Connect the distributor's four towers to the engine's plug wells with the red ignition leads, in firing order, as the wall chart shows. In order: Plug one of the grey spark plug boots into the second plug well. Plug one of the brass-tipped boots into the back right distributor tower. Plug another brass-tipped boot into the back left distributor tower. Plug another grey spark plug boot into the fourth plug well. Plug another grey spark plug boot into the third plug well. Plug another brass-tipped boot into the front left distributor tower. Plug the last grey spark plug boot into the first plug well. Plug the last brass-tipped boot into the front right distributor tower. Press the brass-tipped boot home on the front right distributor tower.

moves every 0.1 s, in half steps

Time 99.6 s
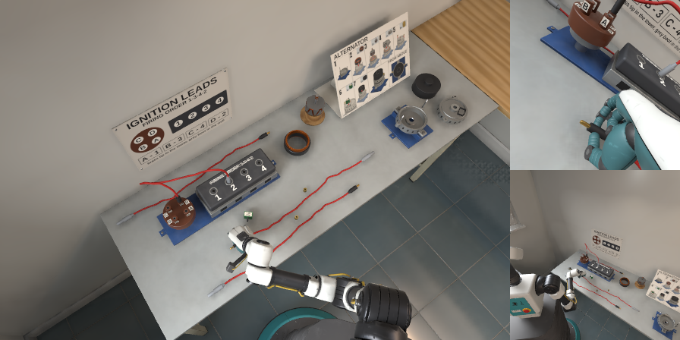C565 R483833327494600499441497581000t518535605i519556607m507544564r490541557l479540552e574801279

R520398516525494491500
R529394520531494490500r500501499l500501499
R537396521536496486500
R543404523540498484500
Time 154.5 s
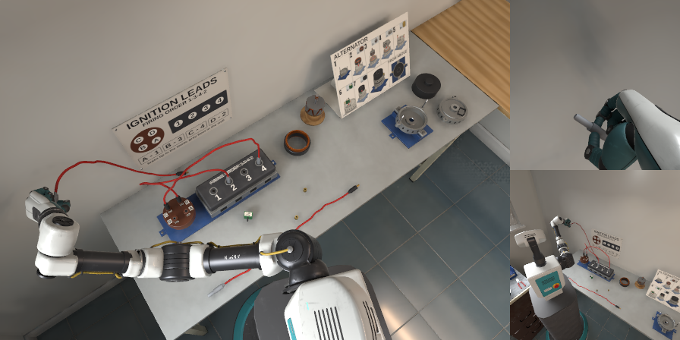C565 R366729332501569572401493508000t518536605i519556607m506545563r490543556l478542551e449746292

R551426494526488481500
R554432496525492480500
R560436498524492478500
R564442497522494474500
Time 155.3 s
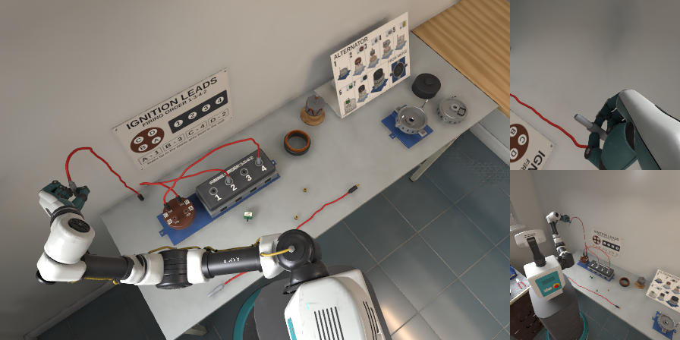C565 R390707332512544589403524501000t518536605i519556607m506545563r490543556l478542551e448742287

R573464496517498470500
R575470495520496471500
R572474495522496474500
R571480496524494478500
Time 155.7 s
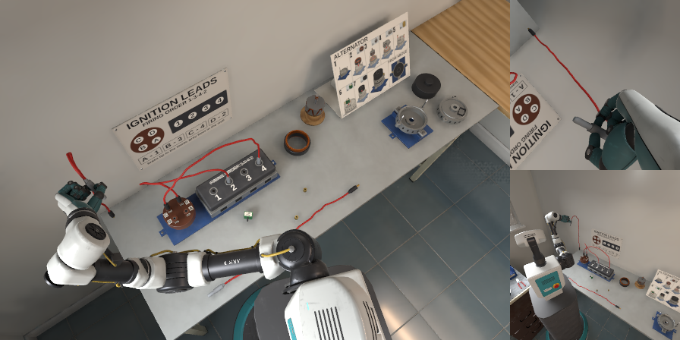C565 R404701332515529595409542502000t517536605i519556607m506545563r490543556l478542551e448743285

R565482494526494481500
R562486497530496484500
R557490497531496485500
R556492498531498490500
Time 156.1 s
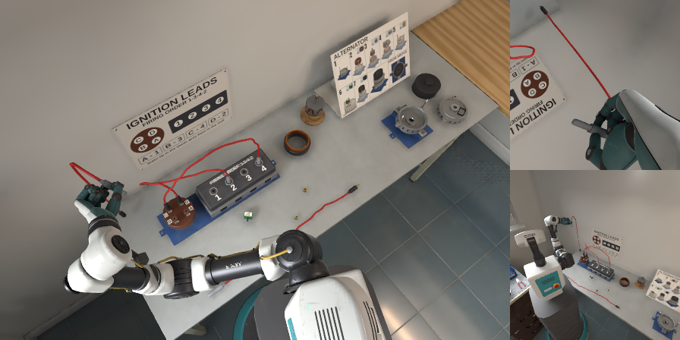C565 R415699332513509599414551507000t516536605i519556607m506545563r490543556l478542551e451750282

R554492496532498491500
R553492497533500493500
R553492497533500493500
R553492497533502496500
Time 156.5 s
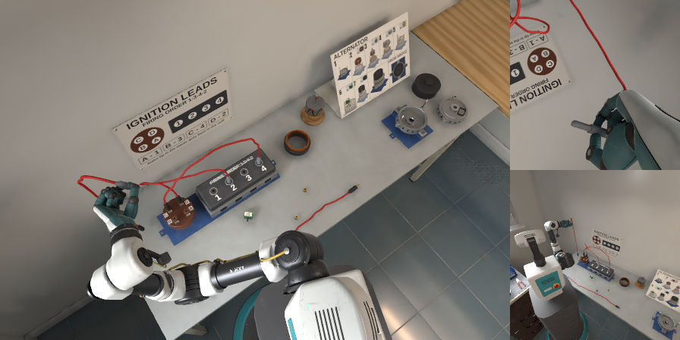C565 R425697331512486598417552518000t516536605i519556607m506545563r490543556l478542551e456759280

R553492497533502496500t505515493i503485489
R550492497530502495500
R547490496528502496500
R545490496525504498500
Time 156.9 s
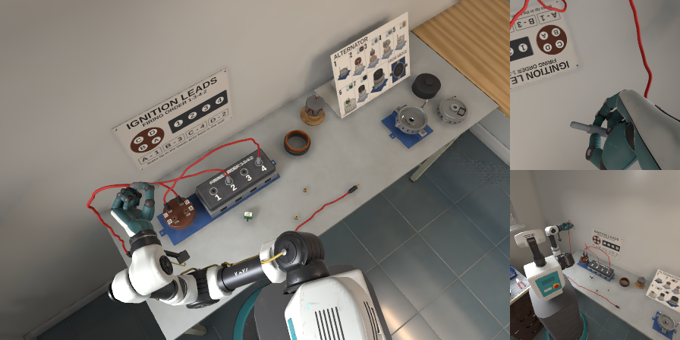C565 R434695331512466593418550529000t516536605i520556607m506545563r490543556l478542551e462768278

R542492495522504498500
R538492493521504499500
R535492492518504498500
R530492495516504499500
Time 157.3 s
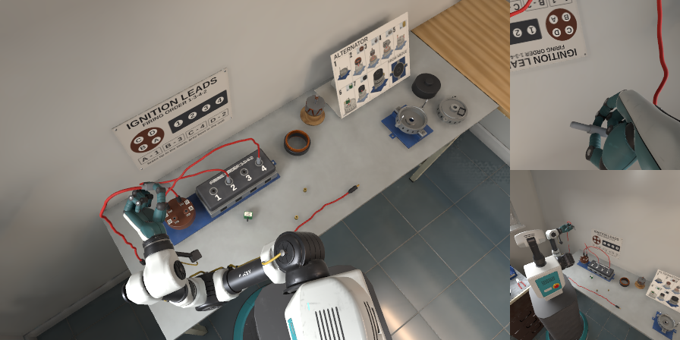C565 R441693330514454588420547537000t516536605i520556607m506545563r490543556l478542551e467774277

R527492495513504499500
R523492495512502500500
R518494495509502499500
R512496497
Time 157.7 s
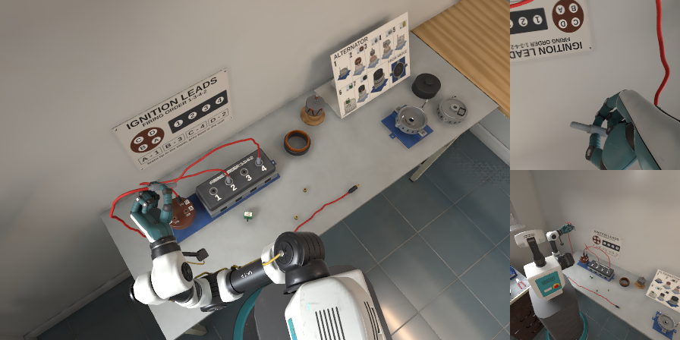C565 R445693329515448584421545542000t516536605i520556606m506545563r490543556l478542551e470778277

hold
R503496498
Rt506515492
hold
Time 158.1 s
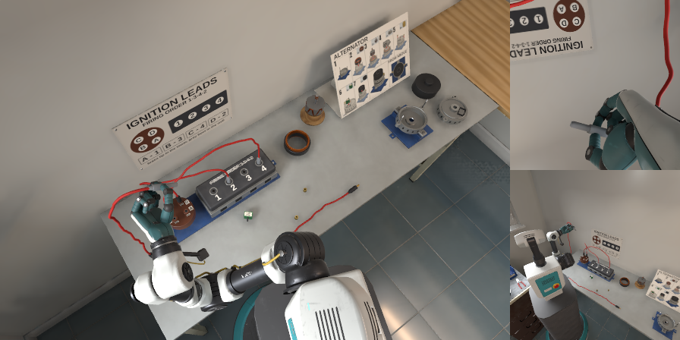C565 R445693329515448584421545542000t517535605i520556606m506545563r490543556l478542551e470778277

hold
hold
hold
R504498495
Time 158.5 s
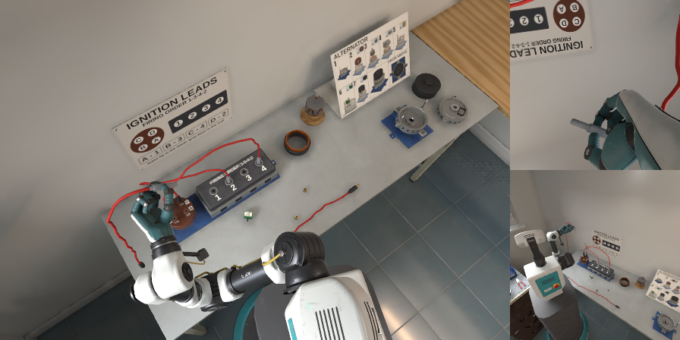C565 R445693329515448584421545542000t518535605i520555606m506545563r490543556l478542551e470778277

hold
hold
hold
hold
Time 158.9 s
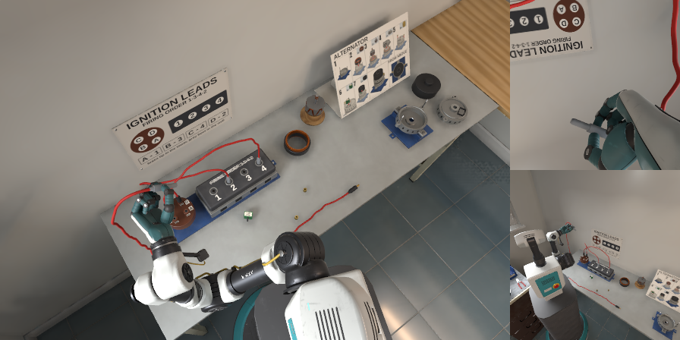C565 R445693329515448584421545542000t518535605i520555606m506545563r490543556l478542551e471778277

hold
hold
R503496498
hold
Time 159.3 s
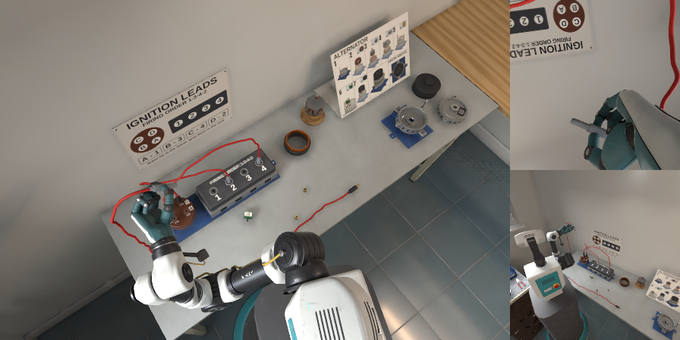C565 R445693329515448584421545542000t518535605i520555606m506545563r490543556l478542551e471778277

hold
hold
hold
hold
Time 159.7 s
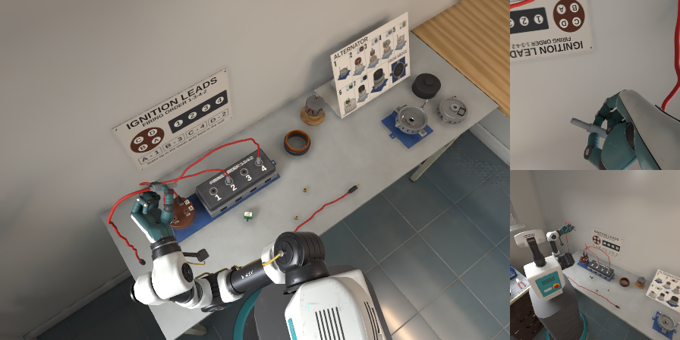C565 R445693329515448584421545542000t518535605i520555606m506545563r490543556l478542551e471778277

hold
hold
hold
hold
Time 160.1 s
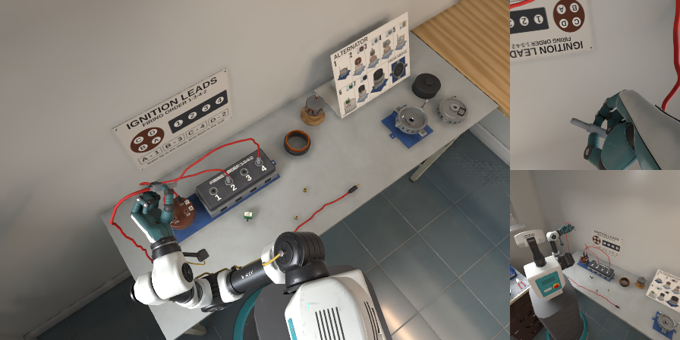C565 R445693329515448584421545542000t518535605i520555606m506545563r490543556l478542551e471778277

hold
hold
hold
hold
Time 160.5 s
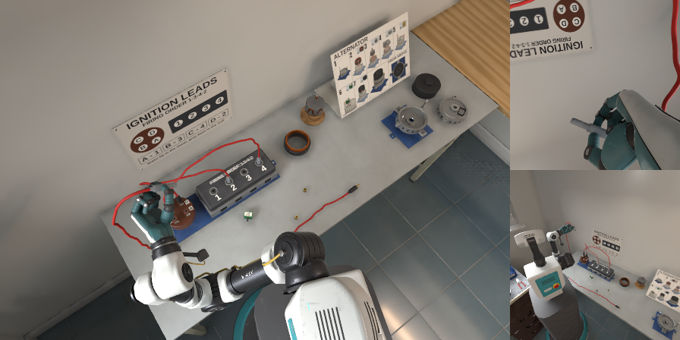C565 R445693329515448584421545542000t518535605i520555606m506545563r490543556l478542551e471778277

hold
hold
Ri502486491
hold
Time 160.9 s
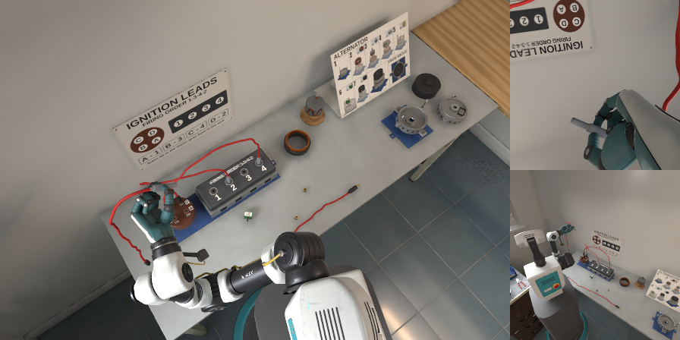C565 R445693329515448584421545542000t518535605i520555606m506545563r490543556l478542551e471778277

hold
hold
hold
hold
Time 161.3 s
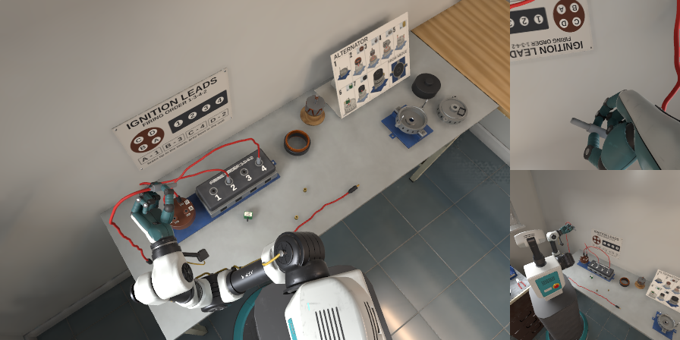C565 R445693329515448584421545542000t518535605i520556606m506545563r490543556l478542551e471778277

hold
hold
hold
hold
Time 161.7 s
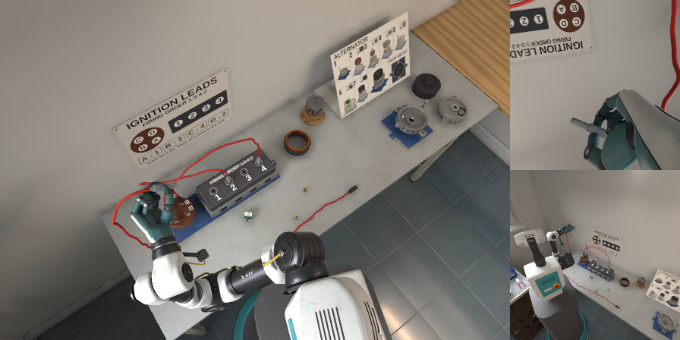C565 R445693329515448584421545542000t518535605i520556606m506545563r490543556l478542551e471778277

hold
hold
hold
hold
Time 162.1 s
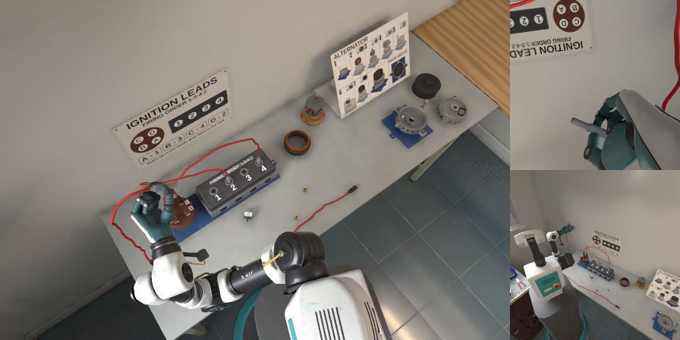C565 R445693329515448584421545542000t518535605i520556606m506545563r490543556l478542551e471778277

hold
hold
hold
hold
